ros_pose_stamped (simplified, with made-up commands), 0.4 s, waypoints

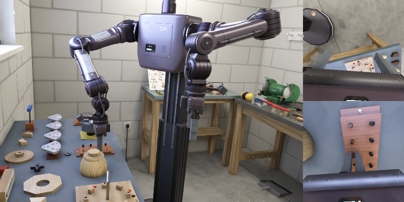R 417 -84 34, 0 0 -100, -59 -81 0, 8. L 439 381 253, 0 0 -100, 84 54 0, 110. Base. Camera 1192 745 552, -79 -56 -25, -59 80 7
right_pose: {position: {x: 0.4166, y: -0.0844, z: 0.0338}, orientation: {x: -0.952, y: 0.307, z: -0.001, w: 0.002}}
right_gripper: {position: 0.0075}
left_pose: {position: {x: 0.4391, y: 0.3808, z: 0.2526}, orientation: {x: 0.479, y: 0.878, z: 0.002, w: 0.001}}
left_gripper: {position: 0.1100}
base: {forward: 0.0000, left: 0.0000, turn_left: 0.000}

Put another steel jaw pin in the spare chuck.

right_pose: {position: {x: 0.4175, y: -0.0844, z: 0.0421}, orientation: {x: -0.952, y: 0.308, z: -0.001, w: 0.002}}
right_gripper: {position: 0.0000}
left_pose: {position: {x: 0.4390, y: 0.3808, z: 0.2526}, orientation: {x: 0.479, y: 0.878, z: 0.002, w: 0.001}}
base: {forward: 0.0001, left: 0.0000, turn_left: 0.000}
